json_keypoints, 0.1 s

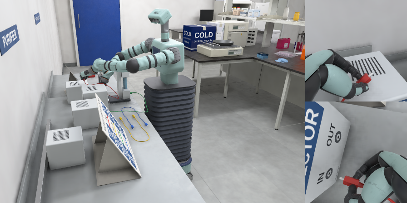R 576 -35 902, 61 69 -38, 0 -48 -88, 4, tips 13 25 91, 16 45 92, 5 38 53. L 650 -37 1030, 9 -65 -76, -99 -13 0, 2, tips 14 -29 104, 14 -49 105, 6 -38 53. Base. Camera 712 1757 1582, -29 -87 -39, -95 32 1
{"right": {"points": [502.1, -118.8, 947.1, 575.7, -29.7, 912.3, 575.8, -41.1, 891.5], "thumb": [13.4, 25.2, 91.0], "index": [15.6, 45.2, 92.1], "middle": [5.4, 37.9, 52.5]}, "left": {"points": [639.4, 40.3, 1121.4, 639.0, -38.6, 1030.3, 660.5, -35.7, 1030.4], "thumb": [14.4, -29.1, 104.5], "index": [14.5, -49.2, 105.4], "middle": [5.9, -37.6, 52.7]}, "base": [0.0, 0.0, 0.000]}

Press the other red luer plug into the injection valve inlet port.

{"right": {"points": [504.9, -113.4, 941.7, 578.8, -25.2, 906.1, 579.1, -34.8, 888.6], "thumb": [15.1, 33.8, 86.3], "index": [17.4, 34.6, 85.5], "middle": [5.4, 37.8, 52.8]}, "left": {"points": [640.2, 36.0, 1109.6, 641.1, -41.6, 1017.5, 660.9, -38.9, 1017.6], "thumb": [14.4, -37.1, 102.5], "index": [14.5, -41.2, 102.4], "middle": [5.9, -37.6, 52.6]}}
